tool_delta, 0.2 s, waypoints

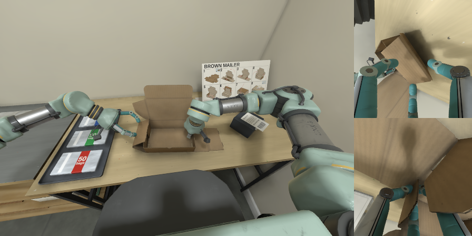R 79 507 390, -2 95 32, -100 0 -4, 0, tips 0 -8 145, 6 4 145, -4 5 145. L -208 439 355, 71 70 5, -70 71 5, 71, tips 0 44 146, 38 -22 146, -38 -22 146. Base. Camera 524, 0 72 70, 100 0 0

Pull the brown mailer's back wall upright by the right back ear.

R502499508500501498524t500521486i474485478m525483477 L498495505499500499501t500499500i500501500m499500500 B500500500
